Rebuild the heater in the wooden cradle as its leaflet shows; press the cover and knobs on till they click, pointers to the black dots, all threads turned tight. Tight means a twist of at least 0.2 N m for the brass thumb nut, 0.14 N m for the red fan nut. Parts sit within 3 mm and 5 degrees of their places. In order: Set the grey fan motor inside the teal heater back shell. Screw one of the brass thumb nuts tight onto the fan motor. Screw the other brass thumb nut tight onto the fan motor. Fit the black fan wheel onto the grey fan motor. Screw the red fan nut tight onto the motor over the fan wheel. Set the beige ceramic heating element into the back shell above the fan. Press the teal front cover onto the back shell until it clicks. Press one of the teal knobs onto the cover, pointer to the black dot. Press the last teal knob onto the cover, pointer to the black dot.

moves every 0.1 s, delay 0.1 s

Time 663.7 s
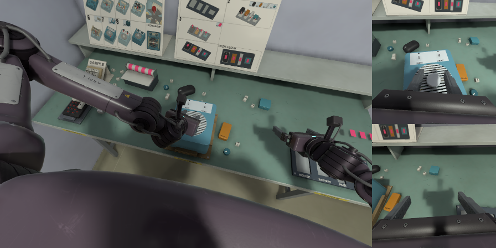C561 R598633320507565576600500491110e615590190 L507634336535564569589500455047e417551315

B495456523
B495450526
B494445528
B493443529
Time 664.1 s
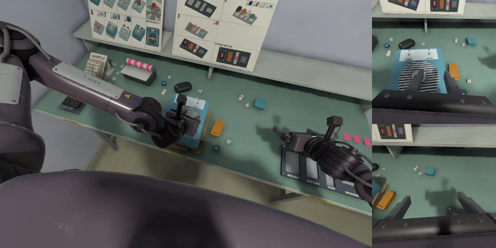C561 R598633320507565576600500491110e611590191 L506634336535564569589500455047e414551317

B494442530
B494442530
B494445529
B494450526
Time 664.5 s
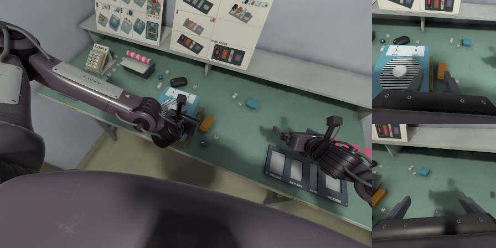C561 R598633320507564576600500491110e611590191 L506634337535564569589500455047e414551317

B495455523
B496462520
B496470516
B497479511
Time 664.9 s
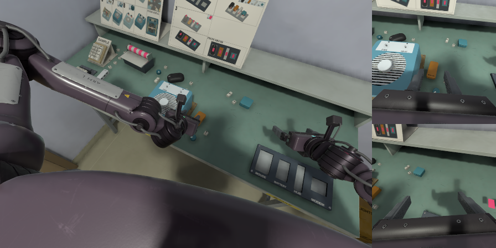C561 R597633320507565576600500491110e612590192 L506634337535564569589501455047e413551316

B499489506
L497500500
hold
hold
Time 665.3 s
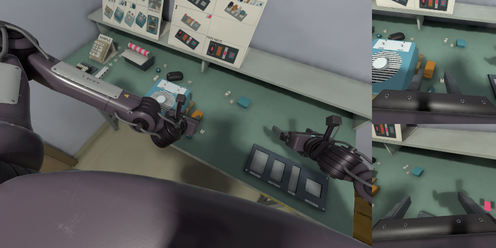C561 R597633320507565576600500491110e610590192 L505634337535564569589501455047e412550317

hold
hold
hold
hold
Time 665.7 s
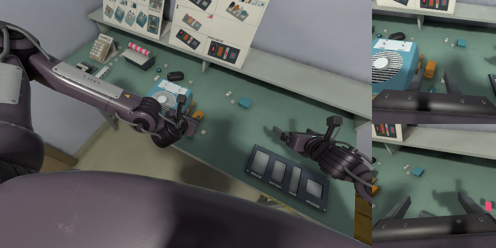C561 R598633320507565576600500491110e611590191 L506634337535564569589500455047e414551317

hold
hold
L498510499500497500500
L499521498500495500500
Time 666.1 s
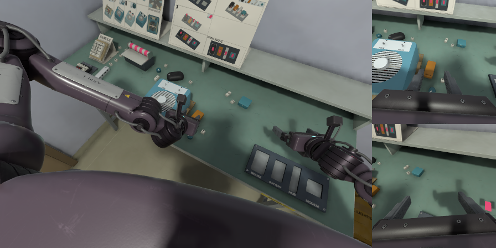C561 R598633320507565576600500491110e611590191 L506634337534564569589500455047e415552317

L499532498500492500500
L498538498500490500500
L497542497500489500500
L498540497500490500500
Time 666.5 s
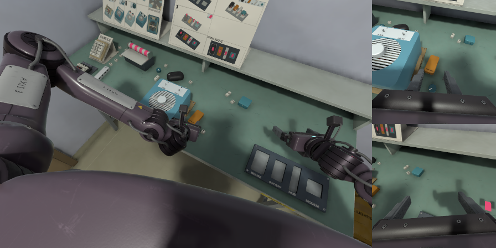C561 R598633320507565576600500491110e611590191 L506647336526564572594501465047e422559320

L498532497500493499500
L498521498
L499510498500499500500
L499503499
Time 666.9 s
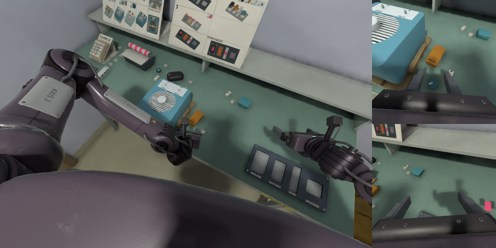C561 R598633320507565576600500491110e611590191 L505662335519564575597500476047e432569320

hold
hold
L498512498499496500500
L498524497499492500500
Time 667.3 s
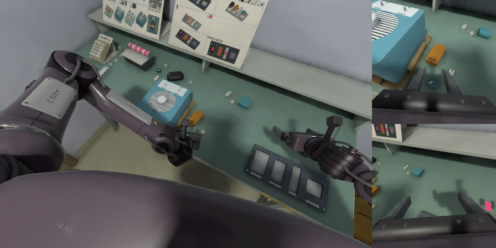C561 R598633320507565576600500491110e611590191 L505663335518564575597500476047e432569320

L498523497
L499516499
L499510500
L499506499
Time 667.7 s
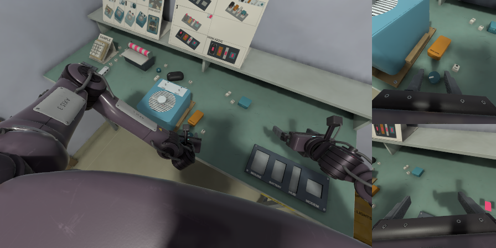C561 R598633320507565576600500491110e611590191 L505672335513564575599500483047e435577318

L499503499
hold
hold
L499499499500500500460
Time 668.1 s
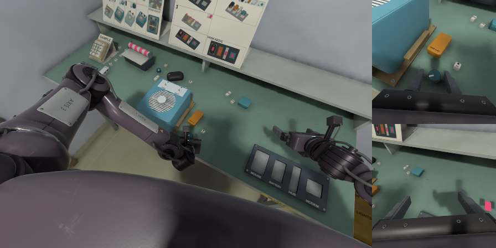C561 R597633320507565576600500491110e611590191 L505674335513565575599500483047e436577318

L499499499500500500460
L499499499500500500460
hold
L499499500500500500461
hold
L499500499
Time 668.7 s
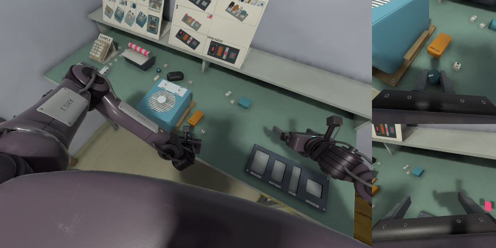C561 R597633320507565576600500491110e611590191 L505674335513565575599500483028e436577318

L499500499
hold
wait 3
L500485500
L503469500500502499500
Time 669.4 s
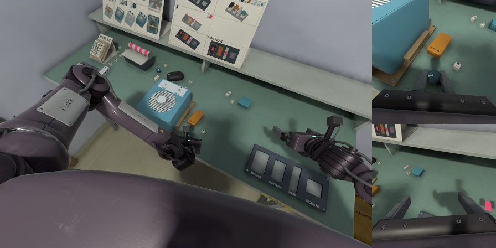C561 R597633320507565576600500491110e611590191 L505671335513565575599500483028e435577318

L509458500500512499500
L514453499500523500500e496442514
L517452499500529501500e492433511
Re501500502 L519454498500532500500e480443500
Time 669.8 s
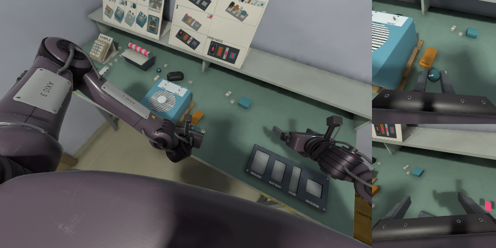C561 R598633320507565576600500491110e611590191 L510654335531565570592500460028e432562322

L523455497500533499500e468460492
L527458497500532499500e466479488
L526472498500526500500e476496491
L522486499500518500500e492502497
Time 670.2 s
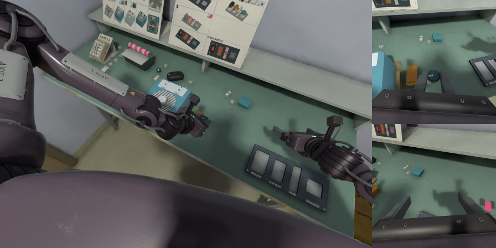C561 R598633320507564576600500491110e611590191 L523635334561565546560500420028e418544319

L513495500500509499500e500503500
Le500502500
hold
hold
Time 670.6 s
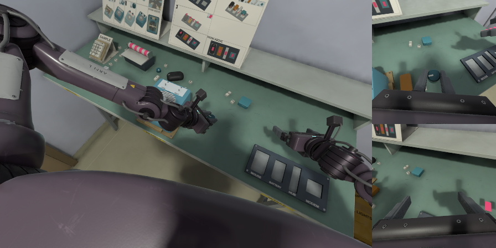C561 R597633320507565576600500491110e611589191 L526634334565565540553500415028e418545318

hold
hold
B500502499
B502507496
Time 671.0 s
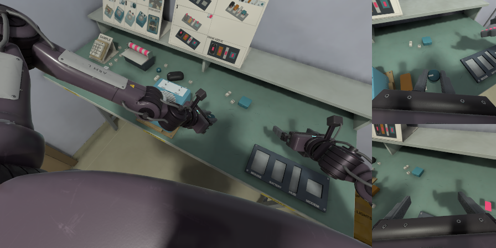C561 R597633320507565576600500491110e611590191 L526634334565565541553500415028e417545319

B504515491
B505523487
B507530483
B509537479
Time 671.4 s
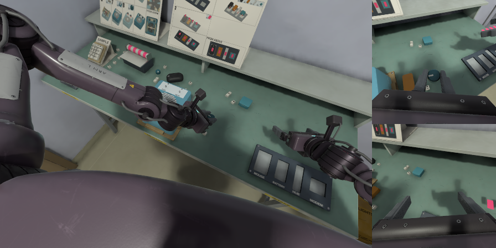C561 R597633320507565576600500491110e610590192 L525634334565565541554500416028e416545319

B510544475
B512549472
B514554469
B515558466
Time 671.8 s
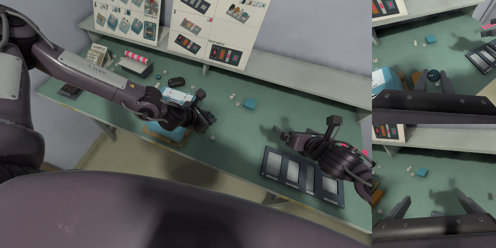C561 R597633320507564576600500491110e614590192 L526634334565564541553500415028e419545317

B515561464
B516564463
B517566462
B517568461
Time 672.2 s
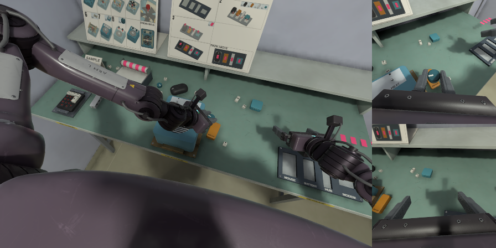C561 R597633320507564576600500491110e611590192 L526634334565564541553500415028e418545319

B517568461
B517566462
B517565463
B516562464
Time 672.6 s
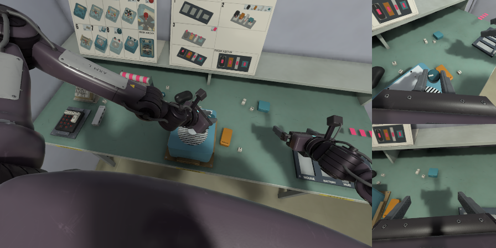C561 R598633320507565576600500491110e615590191 L526634334565564541553500415028e420545316

B515559466
B514554468
B512549471
B511544475
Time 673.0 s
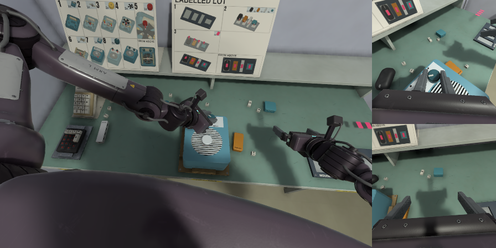C561 R598633320507565576600500491110e612590191 L526634334565564541553499415028e419545318

B509538479
B507531482
B505524486
B504516490
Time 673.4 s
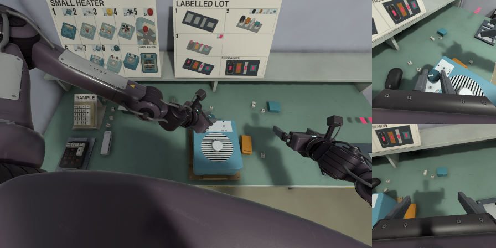C561 R598633320507565576600500491110e613589191 L526634334565564541553499415028e419545317

B502508495
hold
hold
hold
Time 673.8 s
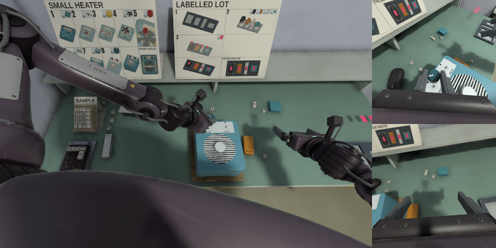C561 R598633320507565576600500491110e611590191 L526634334565564541553500415028e418545318

hold
hold
L503499499500507500500e497503499
L509499497500515500500e492509497
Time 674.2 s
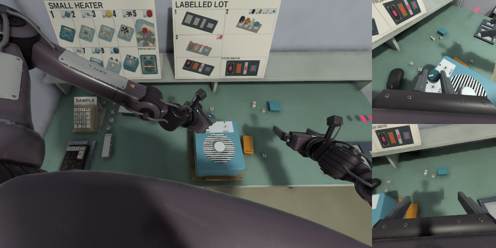C561 R598633320507565576600500491110e611590191 L526634334565565540552500415028e418545319

L513500496500522500500e491513497
L515500495500528500500e496513499
L516500495500530499500e507505504
L516500495500530499500e518499508
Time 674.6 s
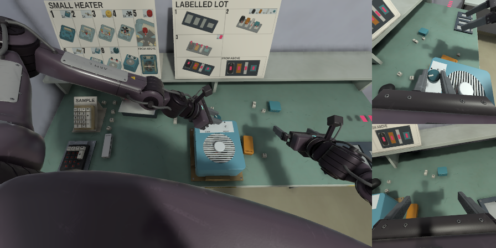C561 R598633320507565576600500491110e611589191 L533634332575565514519500402028e415549318

L516499495500530500500
L515502495500529500500
L513507496500519500500
L510511498500508500500
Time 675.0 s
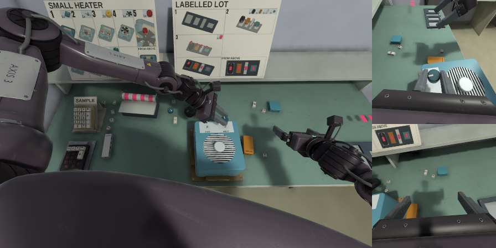C561 R597633320507565576600500491110e611589191 L540636331574564480474500403028e428549322

L505510499
L500506499
hold
L499500499
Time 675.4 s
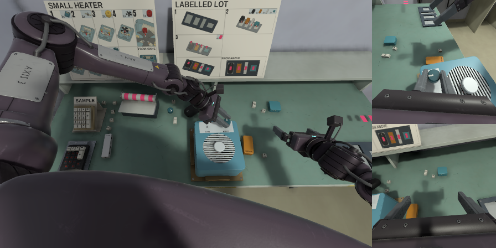C561 R597633320507565576600500491110e611589191 L542639331574564479472500404028e431551323

hold
hold
hold
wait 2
L498499498
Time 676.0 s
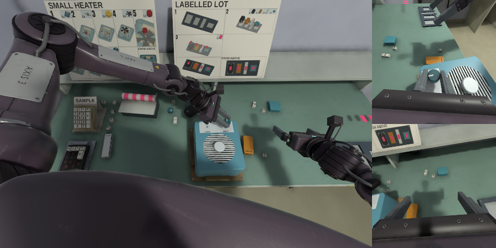C561 R597633320507565576600500491110e611589191 L542639331574564479472500404028e431551323

hold
L499499499
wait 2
L500506500500499500500
L501512501500498500500
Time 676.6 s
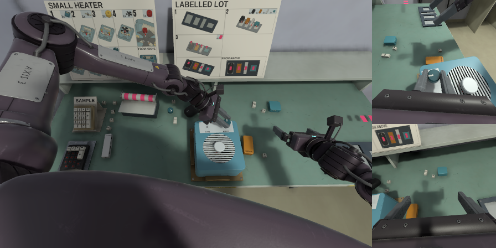C561 R597633320507565576600500491110e611589191 L542639330574564479473500404028e431551323

L500510500
L499506500
L498504500
L498504499
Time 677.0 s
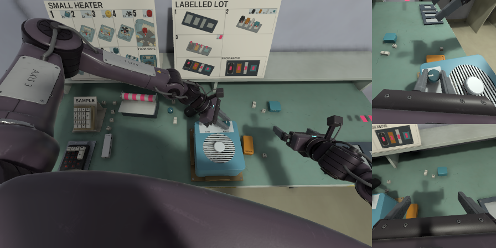C561 R597633320507565576600500491110e611589191 L543644331574564480474500403028e432554323

hold
hold
hold
hold
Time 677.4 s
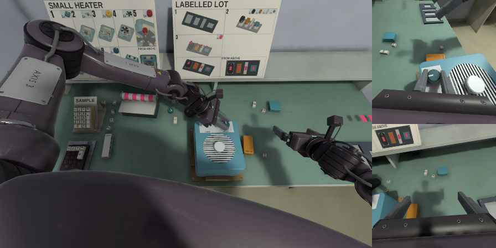C561 R597633320507565576600500491110e611589191 L543645331574564480474500403028e432554323

L499501500501500500500
L499504500
L499506500
L499507500
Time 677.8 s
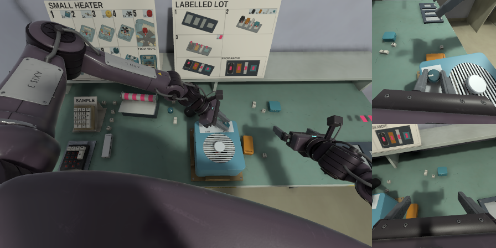C561 R598633320507564576600500491110e611590191 L543645331574564480474500404028e433555323

L499510500
L499513500
hold
hold
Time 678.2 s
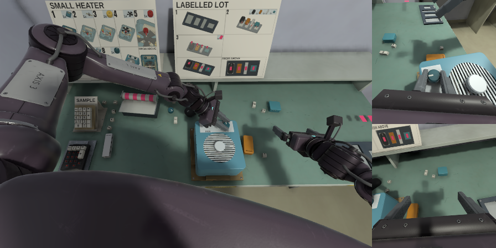C560 R598633320507564576600500491110e612590192 L543646332575563480473501404028e434556324

L499508500
L499503500
L499498500
L499494500
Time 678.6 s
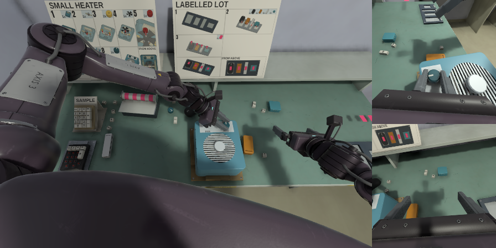C561 R598633320507565576600500491110e611590192 L543646331574564480474501404028e433556323

hold
hold
L499497499
L499499500500500499514
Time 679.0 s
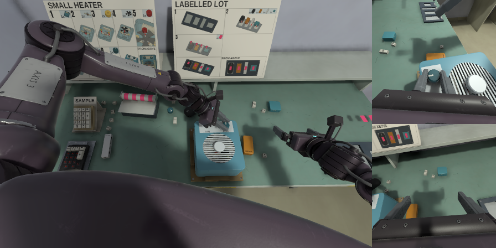C561 R597633320507565576600500491110e611589191 L543645331573565481474501403028e432555323

L499500500
hold
hold
hold
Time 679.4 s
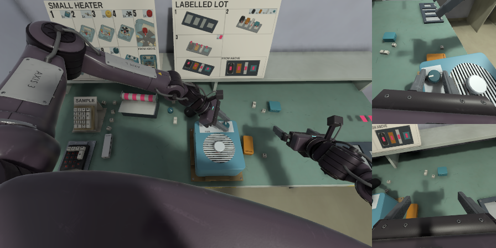C561 R597633320507565576600500491110e611589191 L543645331574565480474501404042e433555323

hold
L498498499
L497485500500499501500
L492473503500499504500
L474479514500498510500
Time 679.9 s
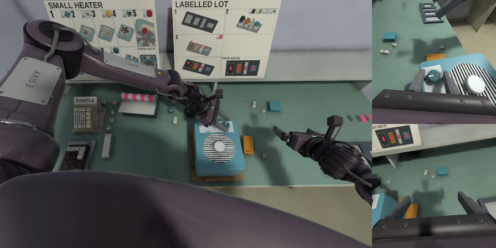C561 R597633320507565576600500491110e611589191 L542641331573566481475500403042e430550322

L457492525500497516500e493471497
L449499530501496518500e493476497
L448501531501495519504e494483497
L447503532501495519500e497489498
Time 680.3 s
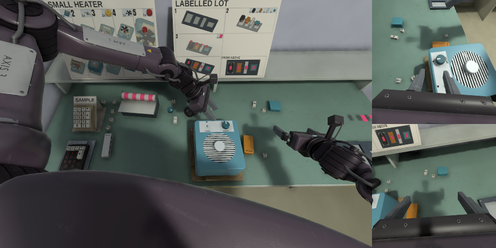C561 R597633320507564576600500491110e611590191 L524638342557581485480496402042e426540321

L447505530502495519500e501494499
L448505531503495519500e502495500
L448510531503495519500e508499502
L450519529503494519500e512506504
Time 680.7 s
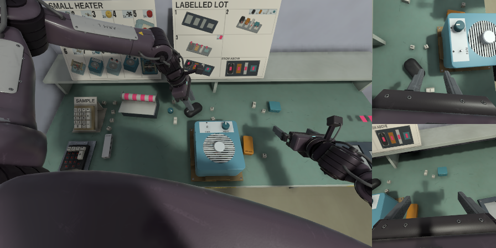C561 R598633320507565576600500491110e611590191 L504639355536593491489495401046e425538320

L455529526503494519500e517516507
L462540521504494518500e522526508
L470545516504495517500e528530508
L480539509503497511500e521529505
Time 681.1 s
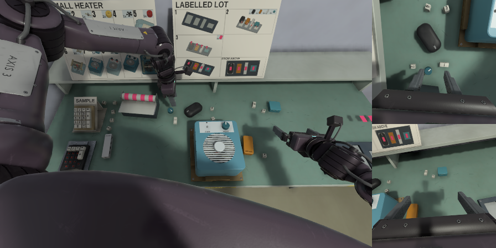C561 R598633320507565576600500491110e611590191 L483654367507600498500498400046e434547323

L489527505502499505500e511524501
L494515501e505517500
Le503508500
hold
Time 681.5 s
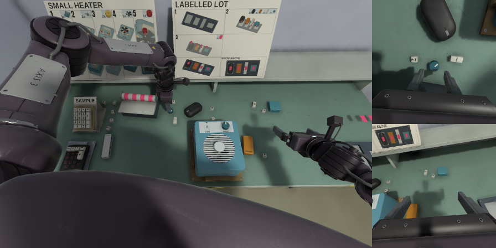C561 R597633320507565576600500491110e611589190 L479664369500600500502500400046e436553323

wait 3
L499500499
L500500499
hold
hold
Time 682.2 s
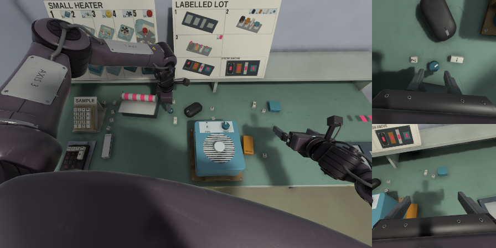C561 R598633320507565576600500491110e611589191 L479664370500600500502500400046e436554323

hold
L500512499500502500500
L500524499499504499500
L500524499499503500500
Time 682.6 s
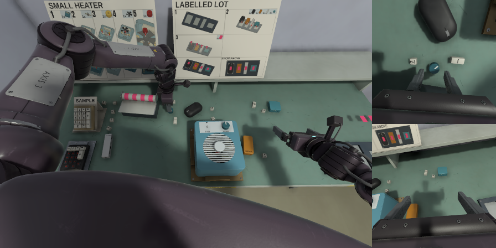C561 R597633320507565576600500491110e611589191 L480670370500600499499499400046e439557323

L500516500
L499510499
L499505498
L499502498
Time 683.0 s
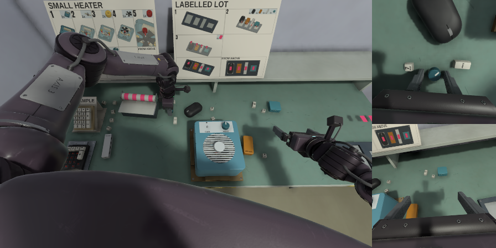C561 R597633320507565576600500491110e611589191 L480675370500600499498499400046e441561323

hold
hold
L499499500500501499460
L499499499500501499460
L499499499500500500460
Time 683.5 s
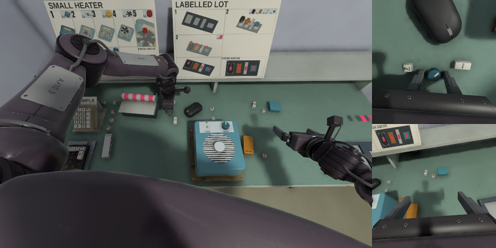C561 R597633320507565576600500491110e611589191 L480675370500600499497499400046e441561323

L499499499501499500460
L499500499500500500471
L499500499500500500500
hold
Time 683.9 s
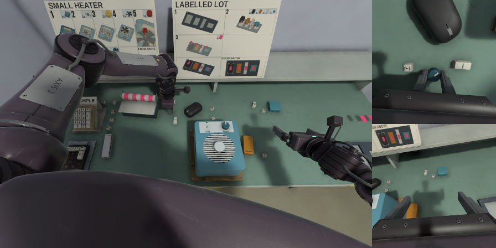C561 R597633320507565576600500491110e611589191 L480675370500600499497499400029e441561323

hold
hold
hold
L500485497
L503470495500497500500
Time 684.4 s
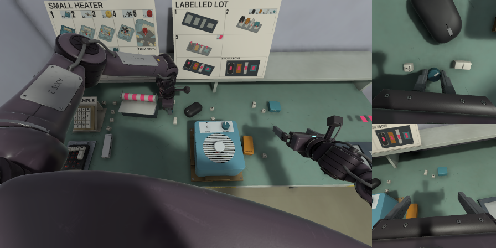C561 R597633320507565576600500491110e611589191 L480673369500600500498500400029e440559323

L508459492500481500500
L511455487500463500500
L515454484499452500500
L518456482499448500500e495489500
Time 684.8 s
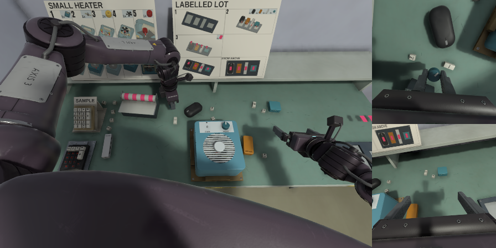C561 R597633320507565576600500491110e611589191 L484657366501600500536500407029e434553323

L522462478499447501500e502490500
L527468473500447500500
L531477469500447500500
L533484467499447500500
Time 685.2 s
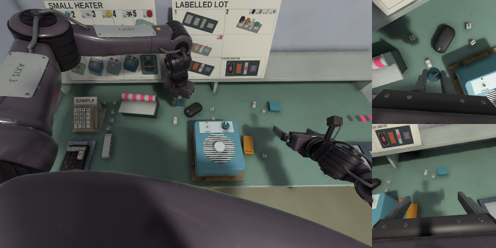C561 R597633320507565576600500491110e611589191 L495641355501600501592500461029e432549323

L535490466499447500500
L536494466500447500500e527509503
L536498465500449500500e531495503
L534499466499453500500e532483501
